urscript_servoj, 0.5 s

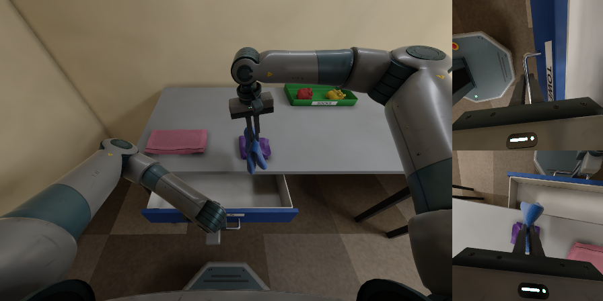R joints 97 23 -94 104 -86 99 -100, 568 -106 996, 0 -21 -98, 0 98 -21, 8. L joints 66 17 -118 129 42 -85 33, 337 43 693, 15 0 -99, 99 1 15, 12. Torso joints 701. Base. Head 0 49. Camera 136 0 1423, 66 0 -76, 0 -100 0
servoj([1.6961, 0.4037, -1.6406, 1.8140, -1.5018, 1.7320, -1.7380]) # right
rq_move(239) # right
servoj([1.1451, 0.2929, -2.0622, 2.2455, 0.7291, -1.4799, 0.5766]) # left
rq_move(232) # left
set_torso([0.701])
set_base([0.000, 0.000, 0.0000])
set_head([-0.0011, 0.8505])

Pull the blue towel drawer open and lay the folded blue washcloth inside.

servoj([1.6963, 0.4051, -1.6393, 1.8153, -1.5012, 1.7308, -1.7371]) # right
rq_move(247) # right
servoj([1.0944, 0.2676, -2.0750, 2.2996, 0.7518, -1.5149, 0.6299]) # left
rq_move(255) # left
set_base([0.000, 0.000, -0.0002])
